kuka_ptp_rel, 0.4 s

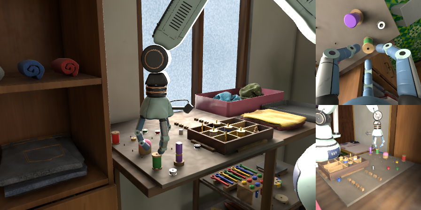R joints -22 29 111 -5 32 -65, 414 175 83, 2 1 -100, -3 100 1, 39, tips 0 -28 147, 23 14 147, -24 13 147. Torso joints 278. Base. Camera 1 731 366, 57 -79 -23, -81 -59 -2

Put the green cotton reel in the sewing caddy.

PTP_REL {A1 0.01, A2 2.82, A3 -0.32, A4 -1.05, A5 -2.10, A6 1.01}
GRIP(39.6)
